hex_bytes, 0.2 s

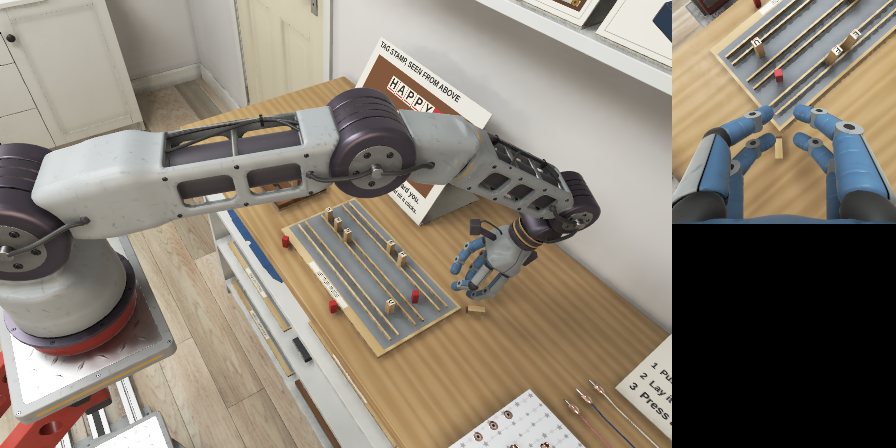R 260 750 583, -47 88 5, 13 1 99, 21, tips 18 -19 147, 18 18 147, -18 18 147, -18 -18 147. Base. Camera 834, 1 72 70, 100 -1 0

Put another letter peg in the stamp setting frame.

75B7937F481D8087CAD55800800800800800800800800800800800800800800800
